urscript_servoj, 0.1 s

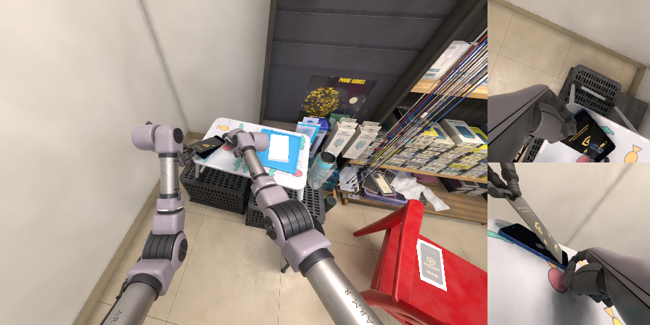R joints 64 -18 26 14 -39 -27, 784 24 552, 26 17 -95, 79 53 31, 0, tips 32 78 94, 26 110 121, 5 40 64, -11 38 59, -27 36 54. L joints 48 -4 78 10 -104 141, 704 191 628, 66 -59 -47, 27 -39 88, 0, tips 15 -43 124, 21 -53 126, 5 -52 125, -12 -43 56, -28 -40 51. Torso joints 45. Base. Head -3 53. Camera 234 -4 1149, 60 -3 -80, -5 -100 0
servoj([1.1232, -0.3222, 0.4469, 0.2523, -0.6888, -0.4779]) # right
rq_move(255) # right
set_thumb([0.032, 0.078, 0.094]) # right
set_index([0.026, 0.110, 0.121]) # right
set_middle([0.005, 0.040, 0.064]) # right
set_ring([-0.011, 0.038, 0.059]) # right
set_little([-0.027, 0.036, 0.054]) # right
servoj([0.8460, -0.0682, 1.3619, 0.1783, -1.8140, 2.4630]) # left
rq_move(255) # left
set_thumb([0.015, -0.043, 0.124]) # left
set_index([0.021, -0.053, 0.126]) # left
set_middle([0.005, -0.052, 0.125]) # left
set_ring([-0.012, -0.043, 0.056]) # left
set_little([-0.028, -0.040, 0.051]) # left
set_torso([0.045])
set_base([0.000, 0.000, 0.0000])
set_head([-0.0522, 0.9288])

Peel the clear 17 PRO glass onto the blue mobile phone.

servoj([1.1220, -0.3225, 0.4487, 0.2517, -0.6896, -0.4782]) # right
set_index([0.027, 0.110, 0.121]) # right
set_middle([0.005, 0.039, 0.065]) # right
set_ring([-0.011, 0.038, 0.058]) # right
set_little([-0.027, 0.036, 0.055]) # right
servoj([0.8325, -0.0556, 1.3907, 0.1905, -1.8302, 2.4622]) # left
set_thumb([0.021, -0.074, 0.108]) # left
set_index([0.019, -0.032, 0.116]) # left
set_middle([0.005, -0.039, 0.118]) # left
set_little([-0.027, -0.040, 0.051]) # left
set_base([0.000, 0.000, 0.0003])
